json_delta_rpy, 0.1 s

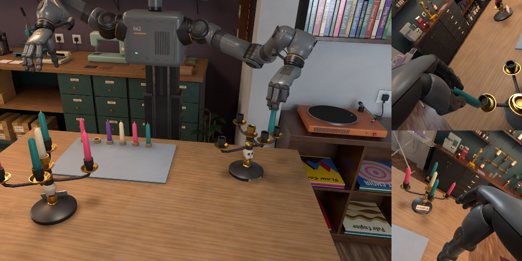R 523 -299 1254, 15 13 -98, 99 -8 14, 96, tips 17 -13 122, 29 106 123, 6 107 125, -18 107 121. L 584 524 1187, 1 -1 -100, -86 51 -1, 9, tips 17 -31 123, 24 -58 124, 6 -55 124, -14 -43 56. Camera 1569 350 1557, -89 -8 -44, -11 99 3

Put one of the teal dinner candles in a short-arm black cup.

{"left": {"grip": 0.00}}
